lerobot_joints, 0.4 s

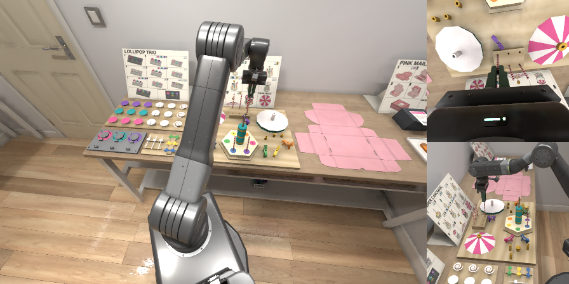R joints 42 54 47 0 79 -12, 511 -493 179, 0 0 -100, 50 87 0, 5. Torso joints 428. Camera -97 -32 685, 59 -24 -77, -38 -92 0
{"j1.pos": 41.9, "j2.pos": 53.9, "j3.pos": 47.2, "j4.pos": 0.0, "j5.pos": 78.7, "j6.pos": -11.9, "grip.pos": 5, "t1.pos": 428.0}

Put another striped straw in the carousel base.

{"j1.pos": 40.4, "j2.pos": 42.4, "j3.pos": 62.8, "j4.pos": 0.0, "j5.pos": 74.6, "j6.pos": -10.5, "grip.pos": 5, "t1.pos": 428.0}
